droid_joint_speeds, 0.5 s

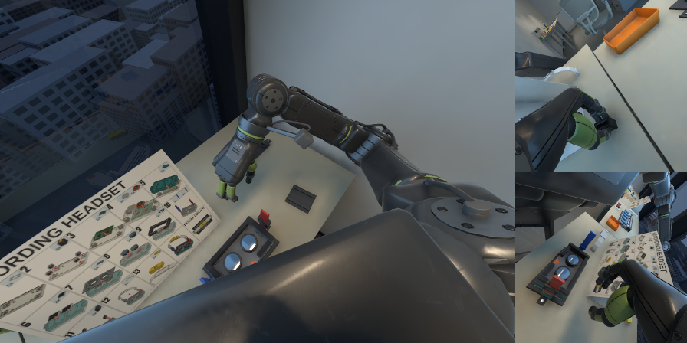R joints 52 33 -49 122 96 -92 -39, 298 -55 213, 1 0 -100, -49 87 0, 41, tips 14 19 125, 24 75 126, 7 74 125, -10 40 66, -21 39 60. L joints 44 82 -76 78 105 -92 -160, 234 534 28, 0 -1 -100, 88 47 0, 13, tips 15 -31 124, 24 -58 126, 6 -60 125, -10 -40 62, -21 -40 55. Torso joints 447. Base. Head -20 58. Camera 87 -21 622, 50 -18 -85, -34 -94 0

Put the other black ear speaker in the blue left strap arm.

[0.00, 0.00, 0.00, 0.00, 0.00, 0.00, 0.00, 0.57, 0.000, 0.000, 0.000, 0.000, 0.000, 0.000, 0.000, 0.000, 0.000, 0.000, 0.000, 0.000, 0.000, 0.000, 0.000, 0.06, 0.10, 0.07, 0.12, 0.01, -0.12, 0.05, 1.00, 0.000, 0.000, 0.000, 0.000, 0.000, 0.000, 0.000, 0.000, 0.000, 0.000, -0.002, -0.006, -0.002, 0.000, -0.004, 0.000, 0.000, 0.000, 0.000, 0.00, 0.00]
